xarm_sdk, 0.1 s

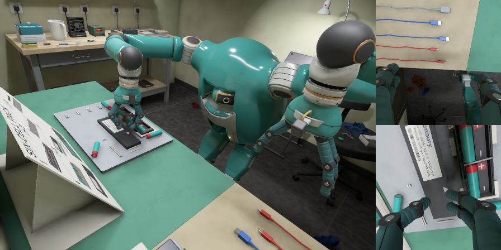R 515 -105 886, 12 -2 -99, -97 22 -12, 26, tips 0 -22 145, 12 21 147, -12 21 146. L 441 419 1037, 0 0 -100, 0 -100 0, 126, tips 0 75 145, 12 -74 147, -12 -74 147. Base. Camera 855 503 1324, -63 -58 -52, -72 69 10
right.set_servo_cartesian([514.8, -105.5, 886.2, -173.2, 0.4, -102.7])
right.set_gripper_position(174)
right.move_thumb(0.0, -22.0, 145.3)
right.move_index(11.5, 20.9, 146.8)
right.move_middle(-11.5, 20.8, 146.4)
left.set_servo_cartesian([441.4, 418.7, 1036.7, -180.0, 0.0, 0.1])
left.set_gripper_position(850)
left.move_thumb(0.0, 75.1, 145.4)
left.move_index(11.5, -74.1, 146.5)
left.move_middle(-11.5, -74.1, 146.5)
base.move(0.0, 0.0, 0.0)

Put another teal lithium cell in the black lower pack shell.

right.set_servo_cartesian([567.7, -99.7, 886.2, -177.3, 0.5, -112.2])
right.set_gripper_position(172)
right.move_thumb(0.0, -21.8, 145.3)
right.move_index(11.5, 21.1, 146.7)
right.move_middle(-11.5, 20.9, 146.4)
left.set_servo_cartesian([441.4, 418.7, 1036.6, -180.0, 0.0, 0.1])
